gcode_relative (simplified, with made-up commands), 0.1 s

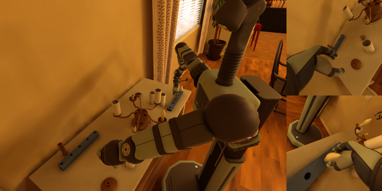R 126 -511 839, 0 0 -100, 26 97 0, 25, tips 13 20 104, 20 58 105, 5 59 105, -8 34 53. L 524 239 1090, -1 1 -100, -71 71 2, 42, tips 13 -12 104, 20 -66 106, 5 -67 106, -8 -34 55. Base. Camera 380 552 1642, 3 -80 -60, -100 -2 -2

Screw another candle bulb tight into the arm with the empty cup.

T1 G91 G1 X0.2 Y0.3 Z6.9 A0.0 B0.0 C0.2 S10.5
T1 M100 (ring) 0.0 0.0 -1.4
T2 G91 G1 X0.0 Y0.0 Z0.0 A0.0 B0.0 C0.0 S42.0
